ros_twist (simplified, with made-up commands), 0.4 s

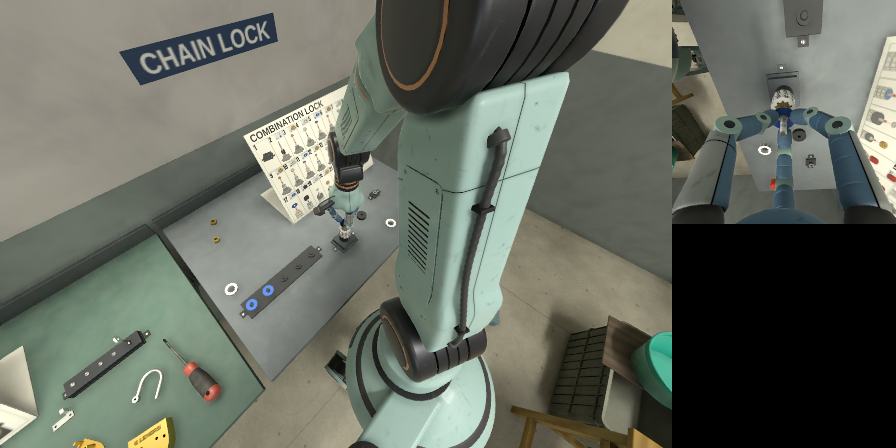R 290 -149 120, -1 -1 -100, 82 -57 0, 16, tips 0 -16 146, 15 9 146, -13 9 147. Base. Camera 24 158 672, 41 -41 -82, -71 -71 0

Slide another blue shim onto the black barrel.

twist: {linear: {x: 0.001, y: 0.000, z: -0.003}, angular: {x: 0.00, y: 0.00, z: 0.00}}
gripper: {position: 0.002}
thumb: {thumb_x: 0.000, thumb_y: 0.000, thumb_z: 0.000}
index: {index_x: 0.000, index_y: 0.000, index_z: 0.000}
middle: {middle_x: 0.000, middle_y: 0.000, middle_z: 0.000}
cmd_vel: {linear: {x: 0.000, y: 0.000}, angular: {z: 0.000}}
